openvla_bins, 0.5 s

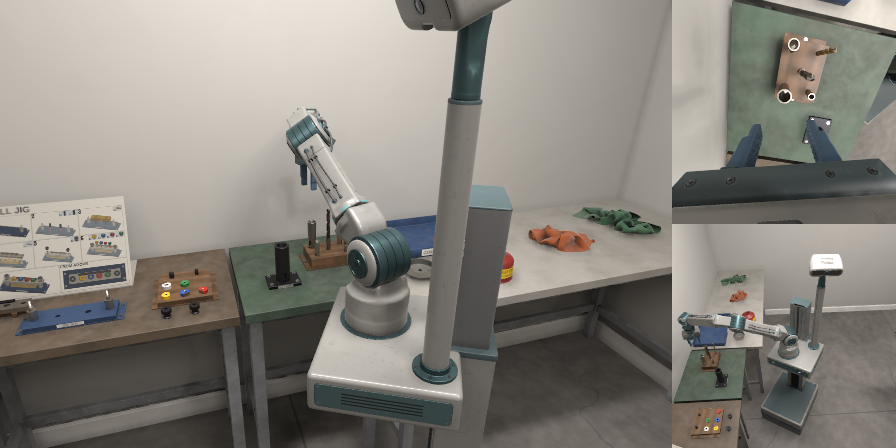R -94 -139 1623, -1 92 39, 55 33 -77, 54. Base. Camera 801, 1 -92 -39

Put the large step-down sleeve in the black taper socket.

130 145 139 128 133 130 118 128 128 128
